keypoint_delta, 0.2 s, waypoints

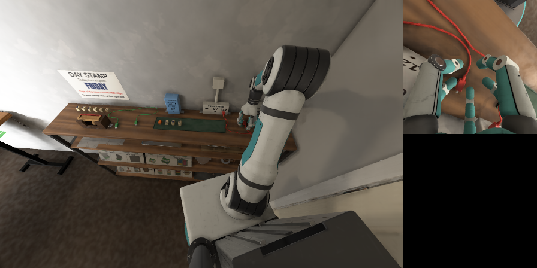R 280 650 527, -1 97 -22, -93 7 37, 52, tips 0 -33 147, 32 -10 147, 20 27 147, -20 28 147, -33 -11 147. Base. Camera 683, 0 82 57, 100 0 0

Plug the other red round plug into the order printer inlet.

R501511503492500501505499497t500502499i497501499m498497499r502497499l504501499 B500500500
